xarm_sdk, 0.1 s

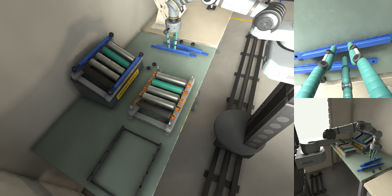R 703 -74 53, -1 0 -100, 86 51 -1, 36. Base. Camera 332 891 799, 35 -49 -80, -88 -46 -10
arm.set_servo_cartesian([703.1, -74.1, 53.3, -179.6, 0.0, 120.4])
arm.set_gripper_position(242)
base.move(0.0, 0.0, 0.0)

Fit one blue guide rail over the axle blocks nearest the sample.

arm.set_servo_cartesian([703.9, -73.5, 49.9, -179.7, 0.0, 120.4])
base.move(0.0, 0.2, 0.0)
